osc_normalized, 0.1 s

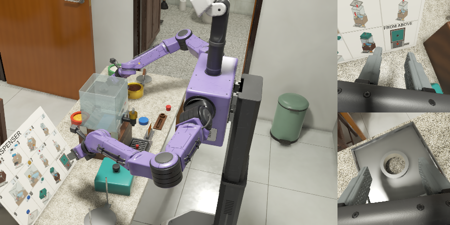R 660 -371 65, 68 -20 -71, -28 -96 0, 80. L 532 315 157, 64 -30 -71, -42 -91 0, 40. Base. Camera -56 1389 1206, 16 -80 -57, -97 -23 5

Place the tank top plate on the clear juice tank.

[0.001, -0.002, -0.007, 0.000, 0.000, 0.000, -0.71, 0.000, 0.000, 0.000, 0.000, 0.000, 0.000, 0.15, 0.000, 0.000, 0.000]
